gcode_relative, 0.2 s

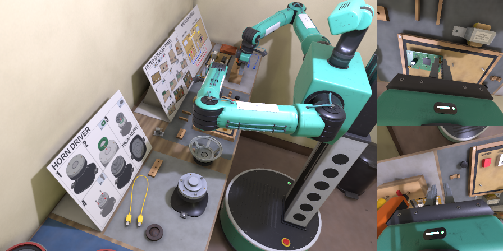R 405 -311 129, 0 0 -100, 2 100 0, 19. L 498 -9 66, 1 0 -100, -2 -100 0, 8. Base. Camera 371 1124 950, 14 -73 -67, -95 -29 12

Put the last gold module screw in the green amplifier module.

T2 G91 G1 X1.1 Y0.1 Z-4.4 A-0.1 B0.1 C0.0 S0.0
